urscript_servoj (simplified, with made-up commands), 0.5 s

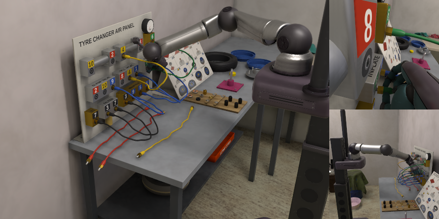R joints 30 89 69 74 46 -93 -24, 708 -107 993, 50 -20 -84, -12 -98 17, 1, tips 12 36 105, 19 58 108, 7 45 62, -10 43 56, -22 42 51. Torso joints 842. Base. Camera -173 1310 1616, 44 -78 -45, -87 -50 1
servoj([0.5234, 1.5592, 1.2014, 1.2867, 0.8041, -1.6252, -0.4243])
rq_move(254)
set_thumb([0.012, 0.036, 0.105])
set_index([0.019, 0.058, 0.108])
set_middle([0.007, 0.045, 0.062])
set_ring([-0.010, 0.043, 0.056])
set_little([-0.022, 0.042, 0.051])
set_torso([0.842])
set_base([0.000, 0.000, 0.0000])

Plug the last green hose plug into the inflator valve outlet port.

servoj([0.5289, 1.5544, 1.2011, 1.3038, 0.8051, -1.6275, -0.4223])
rq_move(255)
set_thumb([0.019, 0.050, 0.098])
set_index([0.021, 0.042, 0.098])
set_little([-0.021, 0.041, 0.052])
set_base([0.000, 0.000, 0.0003])
